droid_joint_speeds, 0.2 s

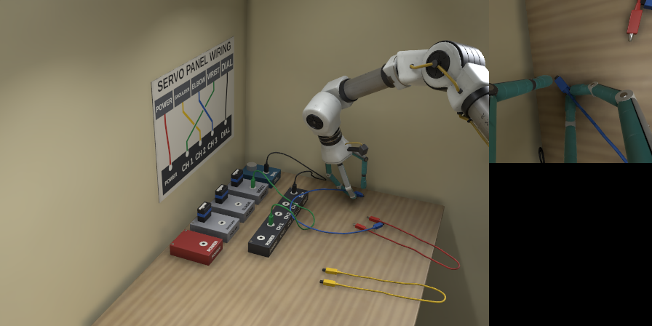R joints -26 134 -20 66 -46 68 115, 464 -714 781, -34 -27 -90, 69 58 -43, 20, tips 0 -36 200, 6 3 200, -6 3 200. Torso joints 169. Base. Camera 459 718 1587, 19 -87 -46, -98 -22 1

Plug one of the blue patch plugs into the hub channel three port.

[-0.56, 0.20, 0.30, -0.34, -0.26, 0.44, 0.34, 0.89, 0.000, 0.000, 0.000, 0.000, 0.000, 0.000, 0.000, 0.000, 0.000, 0.002, 0.000, 0.000, 0.00]
